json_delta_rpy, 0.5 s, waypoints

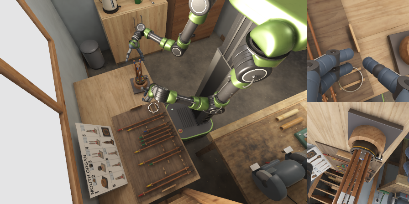R 464 -378 937, 18 66 -73, -90 -18 -39, 126, tips 0 -75 146, 12 74 147, -12 74 147. L 476 -4 965, 44 -20 -87, -31 -95 6, 13, tips 0 16 146, 12 -14 146, -12 -14 146. Base. Camera 559 502 1911, -12 -43 -90, -96 28 0

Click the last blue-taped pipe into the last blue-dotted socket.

{"right": {"position": {"x": -0.1, "y": 0.0, "z": 0.0}, "rotation": {"roll": -0.1, "pitch": 0.0, "yaw": 0.0}, "thumb": {"thumb_x": 0.0, "thumb_y": 0.9, "thumb_z": -0.1}, "index": {"index_x": 0.0, "index_y": -0.1, "index_z": 0.1}, "middle": {"middle_x": 0.0, "middle_y": -0.1, "middle_z": 0.1}}, "left": {"position": {"x": 51.9, "y": 164.8, "z": -128.8}, "rotation": {"roll": 17.4, "pitch": 20.1, "yaw": 24.3}, "thumb": {"thumb_x": 0.0, "thumb_y": 0.2, "thumb_z": 0.1}, "index": {"index_x": 0.0, "index_y": 0.2, "index_z": 0.0}, "middle": {"middle_x": 0.0, "middle_y": 0.3, "middle_z": -0.1}}, "base": {"forward": -0.1, "left": 0.0, "turn_left": 0.0}}
